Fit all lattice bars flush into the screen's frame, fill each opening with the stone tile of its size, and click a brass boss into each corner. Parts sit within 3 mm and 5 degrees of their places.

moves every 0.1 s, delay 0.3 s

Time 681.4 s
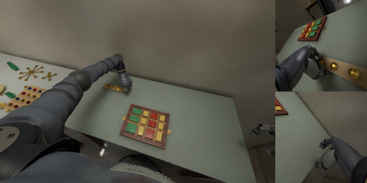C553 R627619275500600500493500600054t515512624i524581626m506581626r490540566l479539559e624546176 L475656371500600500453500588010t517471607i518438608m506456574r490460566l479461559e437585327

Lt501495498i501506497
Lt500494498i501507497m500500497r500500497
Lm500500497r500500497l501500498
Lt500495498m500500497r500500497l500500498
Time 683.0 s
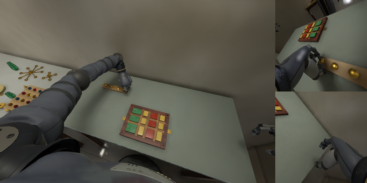C553 R627619275500600500493500600054t515512624i524581626m506581626r490540566l479539559e624546176 L475654371500600500453500588008t518470607i518438608m506455563r490458557l478459552e436584327

L500484478
L501488464
L501492453
L502496445e460502482
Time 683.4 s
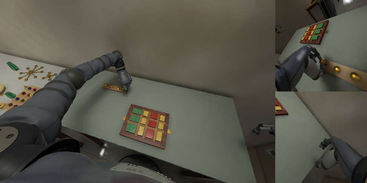C553 R627619275500600500493500600054t515512624i524581626m506581626r490540566l479539559e624546176 L475647366500600500453499588008t518470607i518438608m506455563r490458556l478458551e426583326

L503498441
L503500440
L502501440
L502501440
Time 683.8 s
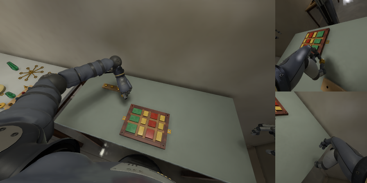C553 R627619275500600500493500600054t515512624i524581626m506581626r490540566l479539559e624546176 L476645344499600501453499588008t518470607i518438608m506455563r490458556l478458551e409584318

L502500441e479499485
L502501443
L502502447
L502504453
